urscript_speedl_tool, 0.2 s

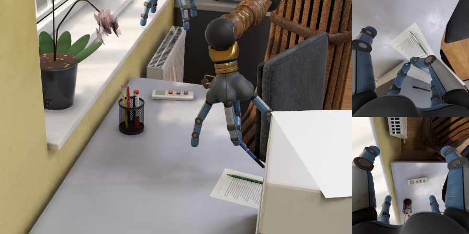R 0 647 1965, 0 100 0, 56 0 -83, 195, tips 0 -110 179, 109 0 179, 0 109 179, -109 0 179. L 192 752 1281, 20 95 -26, 23 21 95, 5, tips 0 12 178, 116 0 177, 0 -13 178, -117 0 177. Camera 892, 2 48 88, 100 -4 0

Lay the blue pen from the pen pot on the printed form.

speedl(in_tool([0.000, 0.000, 0.000, 0.00, 0.00, 0.00]), a=5) # right
rq_move(0) # right
set_thumb([0.000, 0.000, 0.000]) # right
set_index([0.000, 0.000, 0.000]) # right
set_middle([0.000, 0.000, 0.000]) # right
set_ring([0.000, 0.000, 0.000]) # right
speedl(in_tool([-0.072, -0.050, 0.147, -0.02, -0.24, 0.40]), a=5) # left
rq_move(255) # left
set_thumb([0.000, 0.000, 0.000]) # left
set_index([0.000, 0.000, 0.000]) # left
set_middle([0.000, 0.000, 0.000]) # left
set_ring([0.000, 0.000, 0.000]) # left
